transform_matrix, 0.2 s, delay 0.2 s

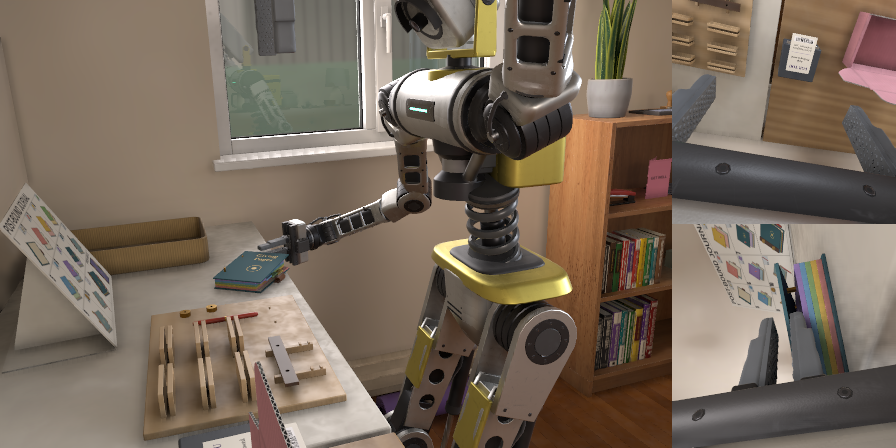R 335 -493 43, 93 36 -4, -3 -5 -100, 13. L 391 266 527, 0 0 -100, 0 100 0, 110. Base. Camera 494 909 504, -24 -93 -27, -97 26 -4
right matrix: 0.363 -0.029 0.931 0.335 -0.931 -0.047 0.361 -0.493 0.034 -0.998 -0.044 0.043; gripper: 0.013
left matrix: -1.000 0.000 0.000 0.391 0.000 1.000 0.000 0.266 0.000 0.000 -1.000 0.527; gripper: 0.110
base: 0.000 0.000 0.000

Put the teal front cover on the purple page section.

right matrix: 0.360 -0.207 0.910 0.324 -0.933 -0.084 0.350 -0.497 0.003 -0.975 -0.223 0.046
